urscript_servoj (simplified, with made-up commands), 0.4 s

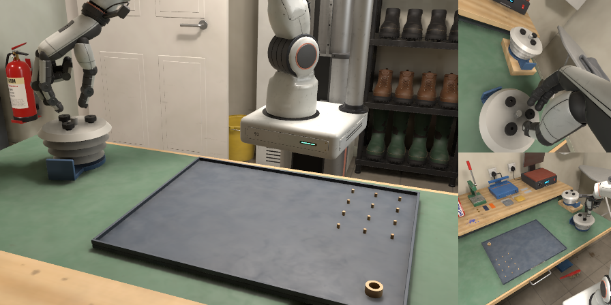R joints 31 12 102 -15 34 1, 612 -319 972, -1 -1 -100, 82 -58 0, 34, tips 21 39 176, 33 94 178, 9 95 178, -14 57 93, -30 56 84. Torso joints 440. Base. Camera 1359 527 1263, -81 -46 -36, -50 87 0
servoj([0.5361, 0.2126, 1.7851, -0.2674, 0.5871, 0.0089])
rq_move(192)
set_thumb([0.021, 0.039, 0.176])
set_index([0.033, 0.094, 0.178])
set_middle([0.009, 0.095, 0.178])
set_ring([-0.014, 0.057, 0.093])
set_little([-0.030, 0.056, 0.084])
set_torso([0.440])
set_base([0.000, 0.000, 0.0000])

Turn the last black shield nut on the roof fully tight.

servoj([0.6338, 0.2679, 1.7148, 0.2075, 0.6761, -0.7856])
set_thumb([0.022, 0.039, 0.176])
set_ring([-0.014, 0.057, 0.094])
set_little([-0.030, 0.056, 0.085])
set_base([0.000, 0.000, -0.0001])
